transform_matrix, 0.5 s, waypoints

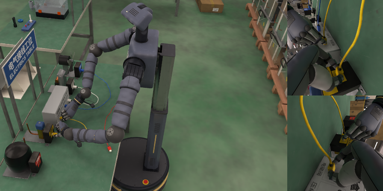R 512 163 57, 75 2 -66, -4 100 -1, 6, tips 15 32 123, 16 61 125, 7 45 63, -10 43 56, -22 42 51. L 517 303 57, 78 -4 -62, 9 99 6, 6, tips 18 -32 124, 18 -60 126, 7 -45 63, -10 -43 56, -22 -42 51. Base. Camera -21 1491 1481, 1 -75 -66, -99 -8 7
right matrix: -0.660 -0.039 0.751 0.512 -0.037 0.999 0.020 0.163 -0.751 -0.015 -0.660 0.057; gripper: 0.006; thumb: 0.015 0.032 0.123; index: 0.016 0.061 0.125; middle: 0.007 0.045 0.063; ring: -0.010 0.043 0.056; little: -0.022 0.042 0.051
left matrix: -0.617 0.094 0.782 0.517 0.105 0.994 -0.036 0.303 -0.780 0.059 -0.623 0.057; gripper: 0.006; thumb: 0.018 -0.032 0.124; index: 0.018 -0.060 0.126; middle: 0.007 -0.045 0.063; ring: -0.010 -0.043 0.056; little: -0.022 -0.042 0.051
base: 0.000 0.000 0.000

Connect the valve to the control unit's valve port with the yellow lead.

right matrix: -0.646 -0.142 0.751 0.530 -0.129 0.989 0.075 0.159 -0.753 -0.048 -0.657 0.056; gripper: 0.000; thumb: 0.014 0.060 0.112; index: 0.021 0.034 0.112; ring: -0.010 0.042 0.056; little: -0.021 0.041 0.051
left matrix: -0.615 0.146 0.775 0.534 0.167 0.985 -0.052 0.304 -0.770 0.097 -0.630 0.056; gripper: 0.000; thumb: 0.017 -0.060 0.112; index: 0.021 -0.031 0.111
